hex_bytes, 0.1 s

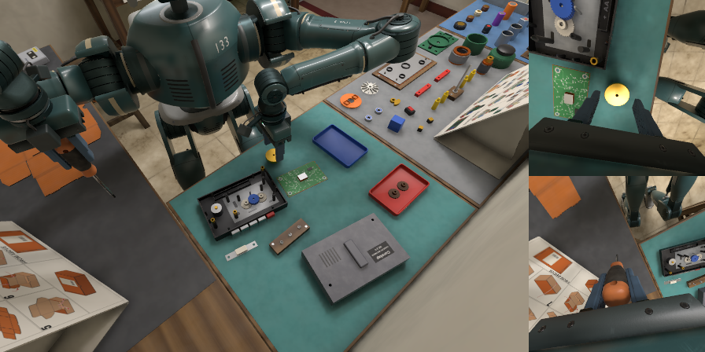R -381 426 343, -1 100 3, 91 0 41, 32. L -7 626 516, 1 100 0, -45 1 89, 58. Base. Camera 676, -4 83 56, 100 5 0

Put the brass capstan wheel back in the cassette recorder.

800800800800800800FEB8008008497F97FB7FC790800800800
